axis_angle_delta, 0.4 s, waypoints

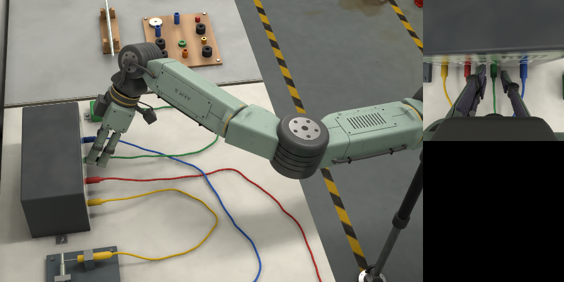R 948 -89 842, 44 18 -88, 5 -98 -17, 30. Base. Camera 861 846 1876, -12 -67 -73, -99 14 3

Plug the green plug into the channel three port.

position: -8.5 -0.5 9.4; rotation: -0.94 -0.32 -0.09 5.9
